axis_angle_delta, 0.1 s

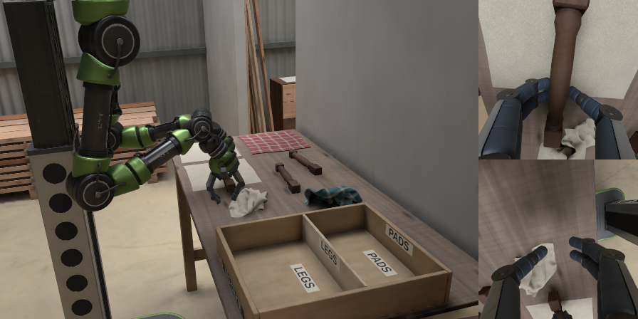R 364 -152 95, 0 0 -100, -99 15 0, 33, tips 0 -26 146, 12 25 147, -12 25 147. L 430 154 42, 0 0 -100, 100 -1 0, 24, tips 0 21 145, 12 -19 147, -12 -20 147. Base. Camera 103 -1381 685, 23 91 -35, 96 -26 -4

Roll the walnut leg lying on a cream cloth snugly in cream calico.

right position: 0.0 0.3 0.0; rotation: -0.99 0.05 0.13 0.3; gripper: 3.3; thumb: 0.0 0.0 0.0; index: 0.0 0.0 0.0; middle: 0.0 0.0 0.0
left position: 0.0 0.3 0.0; rotation: -1.00 -0.01 0.02 0.1; gripper: 0.9; thumb: 0.0 -1.7 -0.6; index: 0.0 1.4 -0.5; middle: 0.0 1.5 -0.5
base: 0.0 4.7 -0.1
